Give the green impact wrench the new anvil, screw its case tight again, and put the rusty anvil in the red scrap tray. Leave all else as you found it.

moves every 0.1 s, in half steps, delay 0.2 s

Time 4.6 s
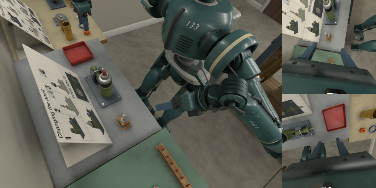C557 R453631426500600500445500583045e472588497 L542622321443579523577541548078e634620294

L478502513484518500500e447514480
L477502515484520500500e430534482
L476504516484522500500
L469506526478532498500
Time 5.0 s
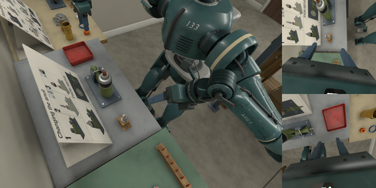C557 R453631426500600500445500583045e472589497 L536623326448583520584547526078e628613290

L448508541463554497500
L429508553455574494500e331502496
L423508559453582493500e347464503
L425510560456586492500e369438509
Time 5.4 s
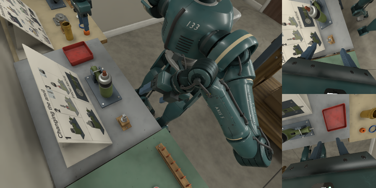C557 R453631426500600500445500583045e472588497 L527624332455588518588547489078e605620286

L426510559461586491500e381436521
L424508558464588490500e385438534
L423508559468590488500e393432544
L423508559473588486500e398444556
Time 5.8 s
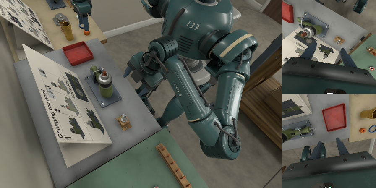C557 R453631426500600500445500583045e472589497 L511627345472595512562527427078e575610288

Re500500500 L422508561477590484500e402446568
L426510559481590484500e412454574
L431506554486584485500e421468579
L443506545492570486500e437484572
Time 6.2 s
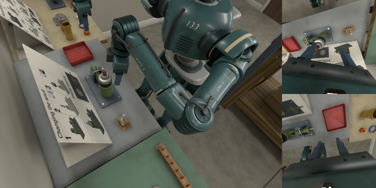C557 R453631426500600500445500583045e472588497 L495629357489599504504505400078e553597300

L456504535495552488500
L473502521499532495500
hold
L497500501
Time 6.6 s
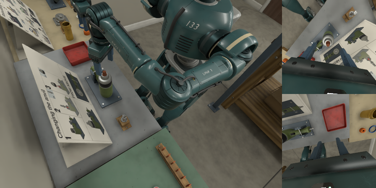C557 R453631426500600500445500583045e472588497 L484630366500600499459500409078e538592315

hold
hold
L500526500500500500497
L500554500500500500497
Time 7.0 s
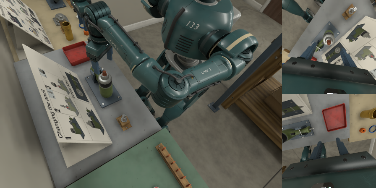C557 R453631426500600500445500583045e472588497 L483630367500600500456500410078e537592317

L500580500
L500588500500500500495
L500580500
L500564500
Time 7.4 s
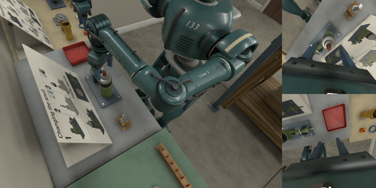C557 R453631426500600500445500583045e472588497 L483642367500600500456500410071e537597316

L500548500
L500538500
L499522502
L500508500
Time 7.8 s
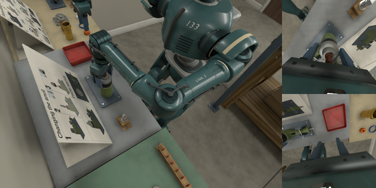C557 R453631426500600500445500583045e472588497 L483655366500600499456499410070e538605316

hold
L500500500500500500460
L500500500500500500460
L500500500500500500460
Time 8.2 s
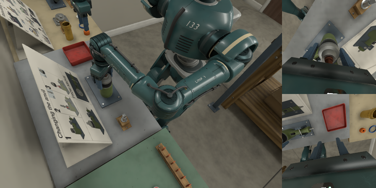C557 R453631426500600500445500583045e472588497 L483657367500600500456500410070e538607316

L500500500500500500460
L500500500500500500490
L500500500500500500490
L500500500500500500490
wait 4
L500500500500454500500e501496498
L500500500500408500500
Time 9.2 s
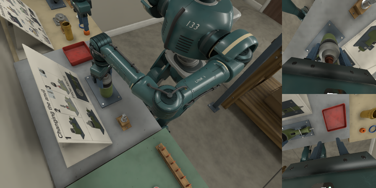C557 R453631426500600500445500583045e472588497 L483657367500600500456500410058e538607316

L500500500500388500500
L500500500500386500500
L500500500500388500500
L500500500500386500500e500502500
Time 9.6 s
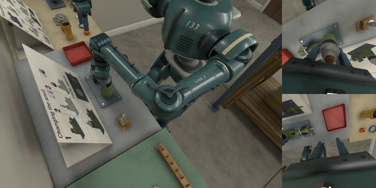C557 R453631426500600500445500583045e472588497 L483657367500600500507500400058e538607316

L500500500500388500500
L500500500498388499500
L500500500498388499500
L499500502498388499500
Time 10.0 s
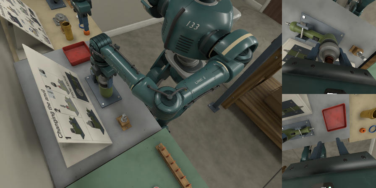C557 R453631426500600500445500583045e472588497 L483657367500600501578500437058e539608316

L499500502498388499500
L499500502498386499500e498504503
L497500501498388499500
L497500501498386499500
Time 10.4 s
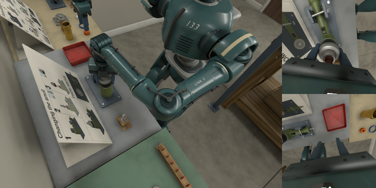C557 R453631426500600500445500583045e472588497 L483657366500600501600500503058e539611316

L497500501498388499500
L497500501500388500500
L497500501500388500500
L497500501500388500500e501508503
